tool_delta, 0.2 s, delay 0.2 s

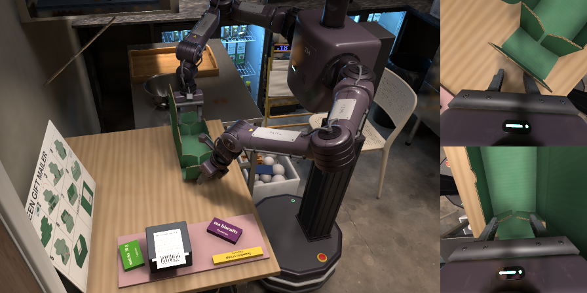R -101 873 1179, 2 99 -10, -97 0 -24, 69. L -28 904 884, -37 90 24, 67 8 74, 42. Base. Camera 955, 2 65 76, 100 -3 0

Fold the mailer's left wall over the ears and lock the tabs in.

R498498512501500500501 L520507491499506476501 B500500500
